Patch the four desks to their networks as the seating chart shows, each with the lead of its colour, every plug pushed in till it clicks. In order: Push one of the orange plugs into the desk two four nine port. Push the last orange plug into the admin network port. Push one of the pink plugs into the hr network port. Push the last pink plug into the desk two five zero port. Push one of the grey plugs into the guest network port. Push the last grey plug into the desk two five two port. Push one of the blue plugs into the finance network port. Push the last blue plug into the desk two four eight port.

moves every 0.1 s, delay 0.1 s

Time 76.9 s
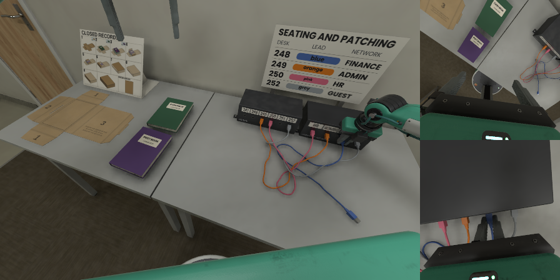C549 R636635364509597524594500465013e658560265 L465536354500600500599500513110e397521307

R503499508
R503499508
R502499507
hold
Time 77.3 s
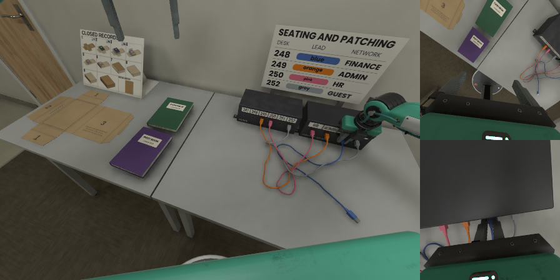C549 R637635366508597523594500465013e658560267 L465536354500600500599500513110e397521308

hold
R501500502
R499500498
R499500497
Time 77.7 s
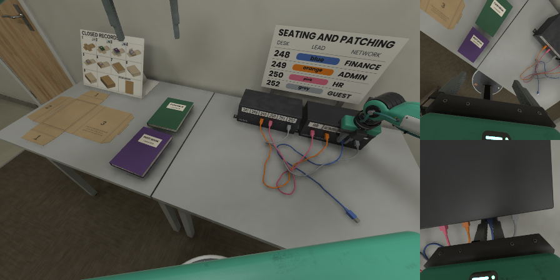C549 R637635366508597523594500465013e658560267 L465536354500600500599500513110e397521308

hold
hold
R498499498500500500515
R499499498500500500514
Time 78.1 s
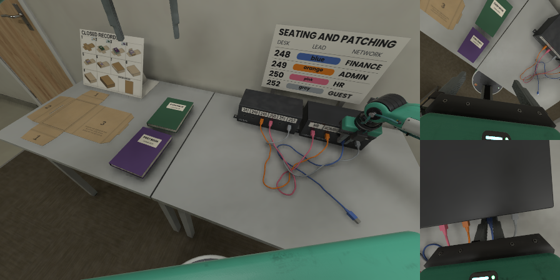C549 R637635365509597524594500465013e658560265 L465536354500600500599500513110e396521307

hold
hold
R499497498
R497489495
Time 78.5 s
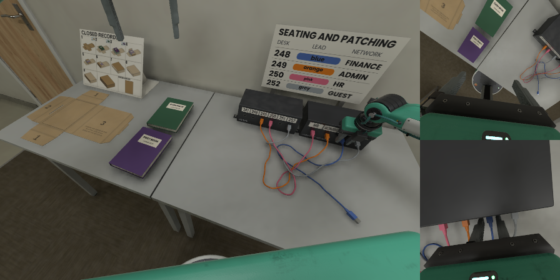C549 R637635365509597524594500465027e658560265 L465536354500600500599500513110e396521307

R495480488
R489479473500506500500
R485484459500515500500
R485492457500527500500
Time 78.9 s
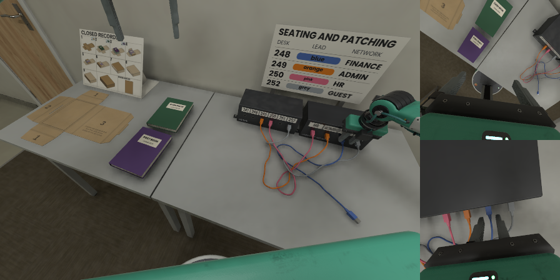C549 R635629359510597524593500462027e659559260 L465536354500600500599500513110e396521307

R488497463500537500500
R489500467499543500500
R489500468499543500500
R488500467499543500500
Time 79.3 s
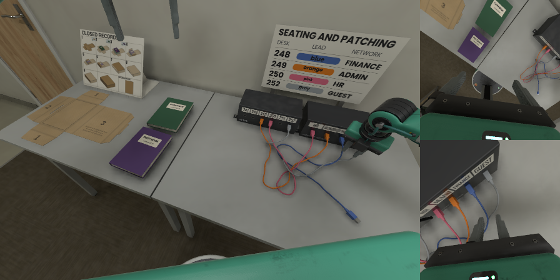C549 R629628344520596517564500423027e661558254 L465536354500600500599500513110e397521307

R488499466500543500500
R488499466500543500500
R488499466500543500500
R487499467499543500500
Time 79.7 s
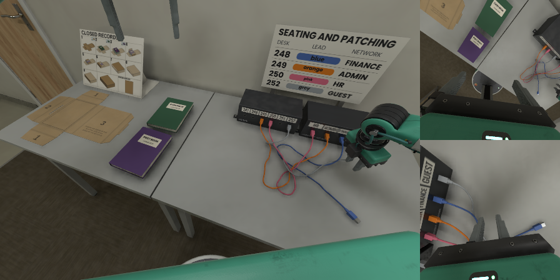C549 R625628330526596502507500400027e661558253 L465536354500600500599500513110e397521307

R486499466499543500500
R486499466500543500500
R486499466500544500500
R485500466500543501500e501502486 Le501501501
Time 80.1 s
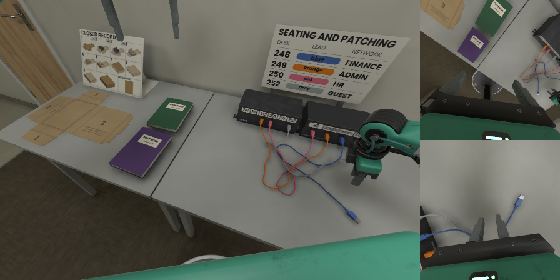C549 R618628314521596485441501420027e661557249 L465536354500600500599500513110e397521307

R485502466499540501500
R487506469500528500500
R491511473499514500500
R495511484
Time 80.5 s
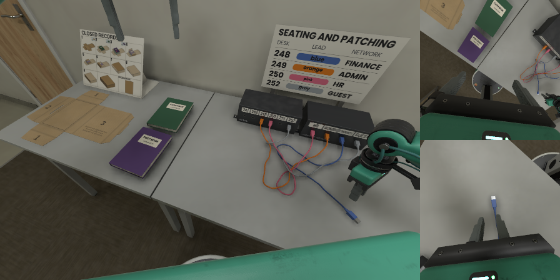C549 R613630301512597477410500456027e662557242 L465536354500600500599500513110e397521307

R499509492500501500500
R500505497
R500502499
hold
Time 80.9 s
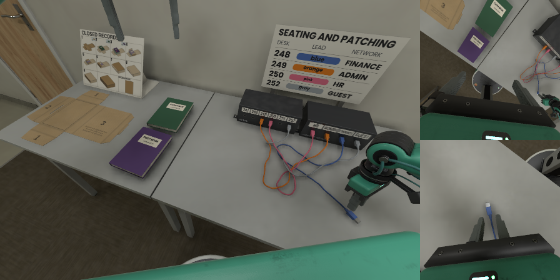C549 R612634298511597476409500458027e662557241 L465536354500600500599500513110e397521307

hold
R499499499
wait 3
R500504498
R501510496500499500500
R502517495500498500500
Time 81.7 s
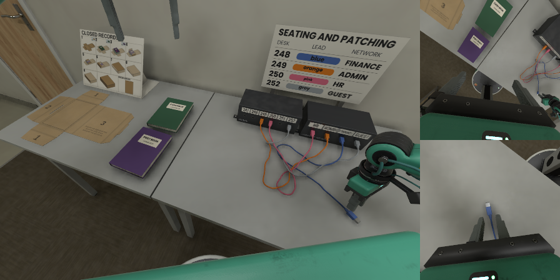C549 R613635298511597476409500458027e662557241 L465536354500600500599500513110e397521307

R503521494501497500500
R502519494
R501512496
R500507497500500500500
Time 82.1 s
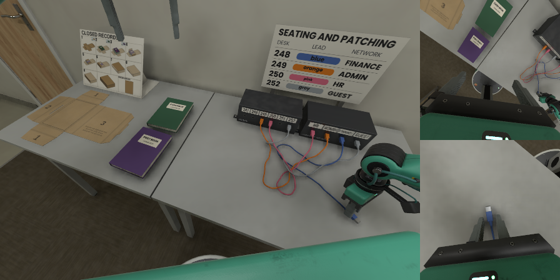C549 R614643296512597477411500455027e662556242 L465536354500600500599500513110e397521307

R499503498
hold
R500500499500500500473
hold
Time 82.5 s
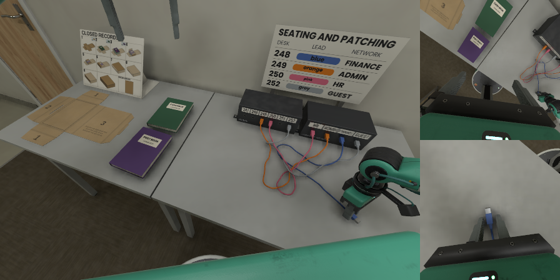C549 R614645296512597477411500455027e662556242 L465536354500600500599500513110e397521307

hold
hold
hold
hold
R498489498
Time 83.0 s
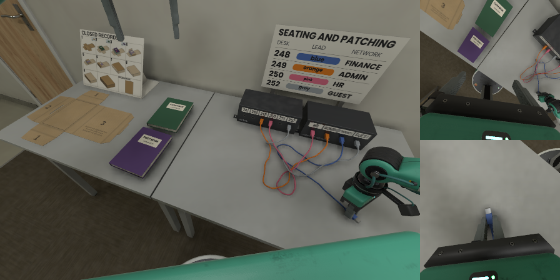C549 R614645296512597477411500455013e662556242 L465536354500600500599500513110e397521307

R498477500500499500500
R493465507500496500500
R487462516500490500500
R478473528500480500500
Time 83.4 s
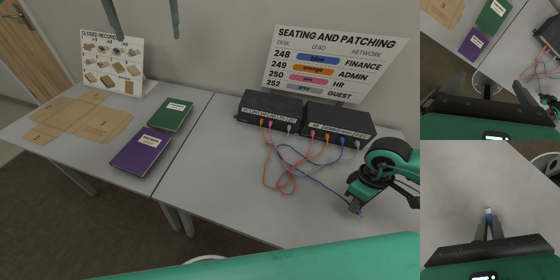C549 R612635298512597478412500452013e662556241 L465536354500600500599500513110e397521308

R470487537500471500500
R466496541500466499500
R466499542500465499500
R466500541501465500500e482507559
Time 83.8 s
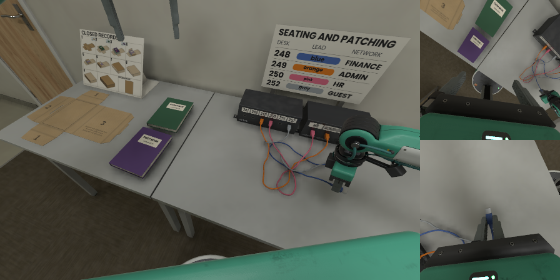C549 R600630314521596484440500420013e659559260 L465536354500600500599500513110e397521307

R465500542501464501500e479502556
R465500542501464501500e478503550
R465500543501464500500e475504548
R465500543501464500500e474503544
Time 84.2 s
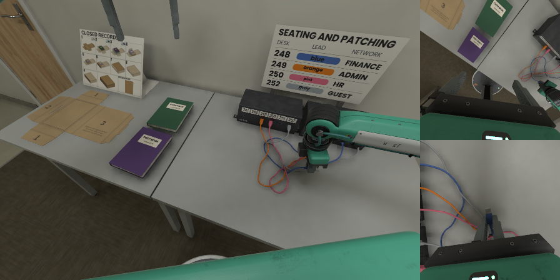C549 R584631334526597498495499400013e648562289 L465536354500600500599500513110e397521307

R464499543501465500500
R464500542501465501500
R464500542501464501500
R464500542501464500500
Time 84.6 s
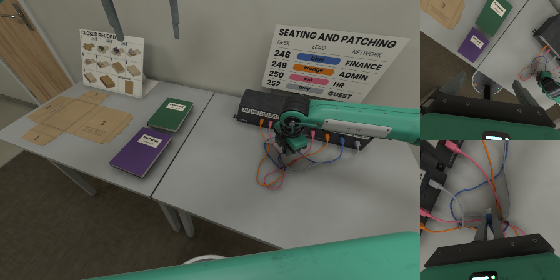C549 R572631350524597510539500408013e640562301 L465536354500600500599500513110e397521307

R463500542501464500500
R462500542501464500500e473499527
R463499542501465501500e471497526
R465501542501470501500
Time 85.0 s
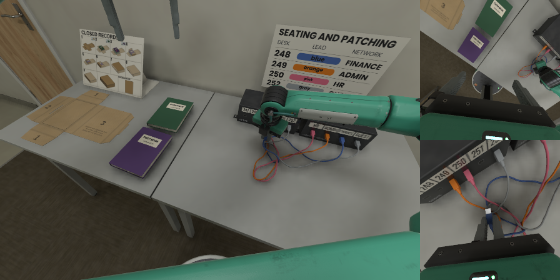C549 R556631368516597520580499440013e629563313 L465536354500600500599500513110e397521307

R470504542501477500500
R483508536501486500500
R497509527
R504507518
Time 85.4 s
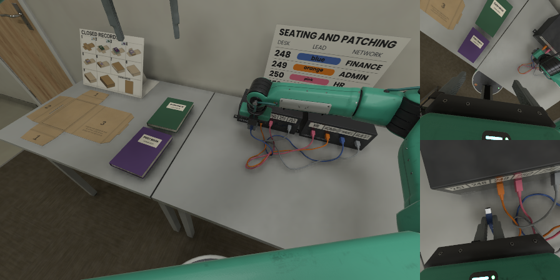C549 R547634385509597524594500465013e618563321 L465536354500600500599500513110e397521307

R505503513
R503500509500500500500
R502499505
R501499502
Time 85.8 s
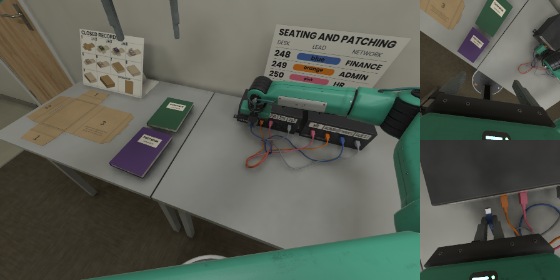C549 R549635390509597524594500465013e616564322 L465536354500600500599500513110e397521307

R500499501
hold
hold
hold
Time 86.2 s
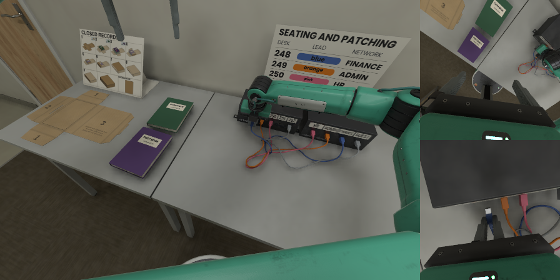C549 R549636391509597524594500465013e616564322 L465536354500600500599500513110e397521307

R499498501
R498498503
R500498507
R503499510501500500500
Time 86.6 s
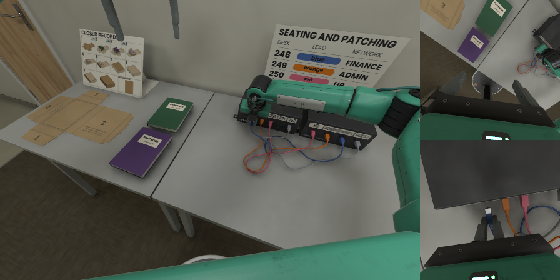C549 R548635392509597524594500465013e616564323 L465536354500600500599500513110e397521307

R504499510
R503499507
R502498506
R502499506
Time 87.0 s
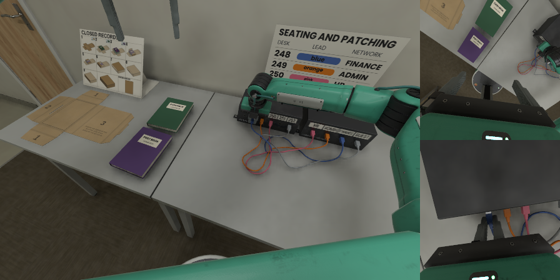C549 R550635396509597524594500465013e615565324 L465536354500600500599500513110e397521307

R502500507
R502500507
R503500509
R503500509
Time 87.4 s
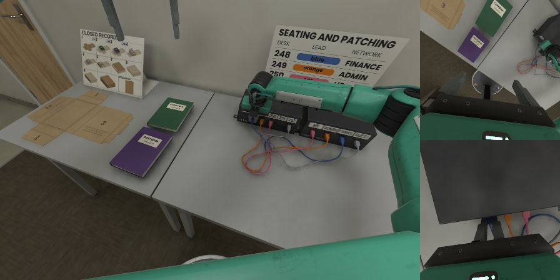C549 R551635398509597524594500465013e614565325 L465536354500600500599500513110e397521307

R502500507
hold
hold
R500500502
R499500498
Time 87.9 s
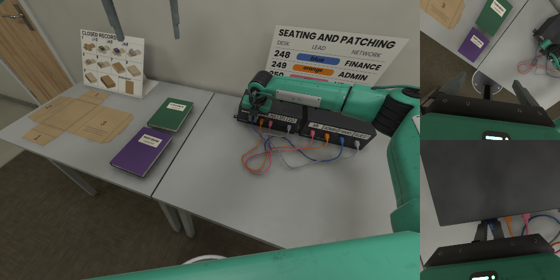C549 R551635399509597523594500465013e613565325 L465536354500600500599500513110e397521308

R499500497
hold
hold
hold
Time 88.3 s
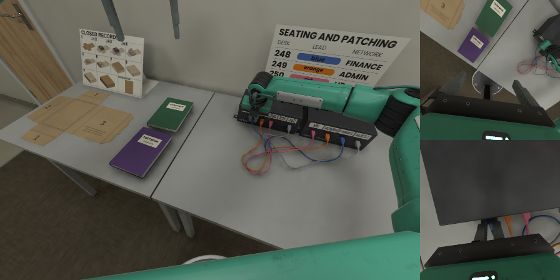C549 R551635398509596525594500465013e614565324 L465536354500600500599500513110e397521307

R498499498500500500515
R498499498499500500513
hold
R500499498500500500500
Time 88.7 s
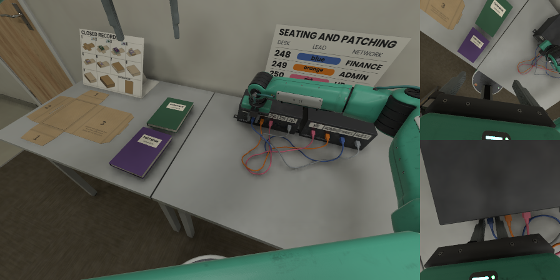C549 R550635398509597524594500465026e614565324 L465536354500600500599500513110e397521307

R500498498
R499490496
R497481492
R494472484
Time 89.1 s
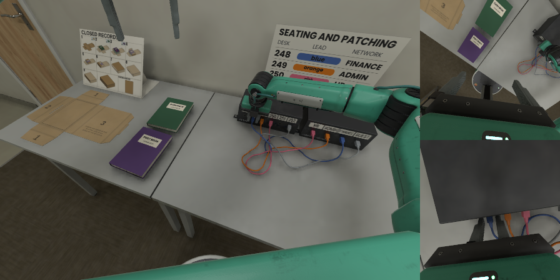C549 R550634397509597524594500465026e614564323 L465536354500600500599500513110e397521307

R491466477500500500540
R490465471500500500540
R489467469500500500540
R488469467500500500540e504485497
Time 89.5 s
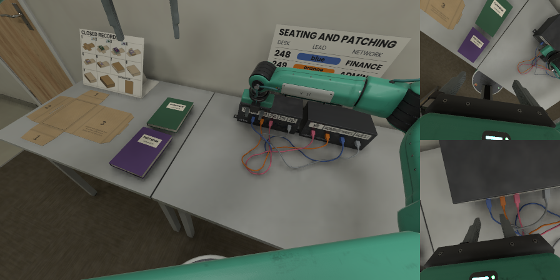C549 R547621388509596525594500465055e618559322 L465536354500600500599500513110e397521307

R488469468499500500536e502483498
R490474472
R492479478
R494485485
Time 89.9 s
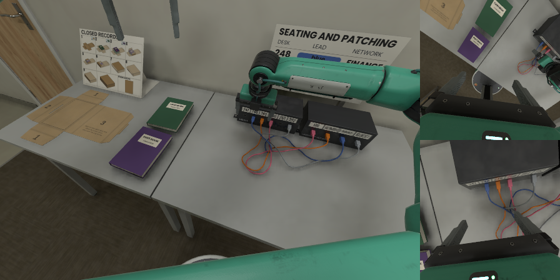C549 R543609376509597525594501465110e620552320 L465536354500600500599500513110e397521307

R496491491
R498496495
hold
hold
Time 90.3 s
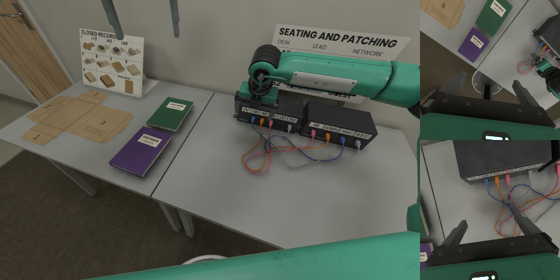C549 R541605372509597524594500465110e620550320 L465535354500600500599500513110e397521307

hold
hold
hold
hold
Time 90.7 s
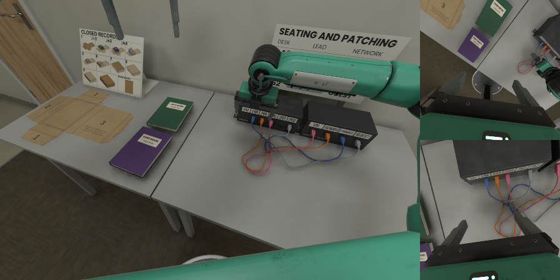C549 R541605372509597524594500465110e620550320 L465535354500600500599500513110e397521307

hold
hold
hold
hold
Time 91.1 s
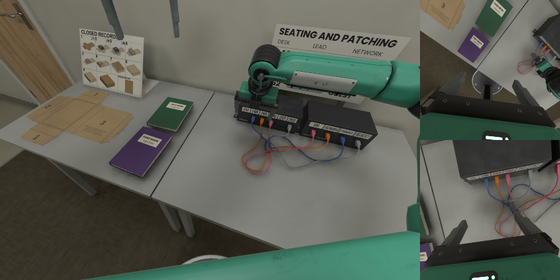C549 R541605372509597524594500465110e620550320 L465535354500600500599500513110e397521307

done
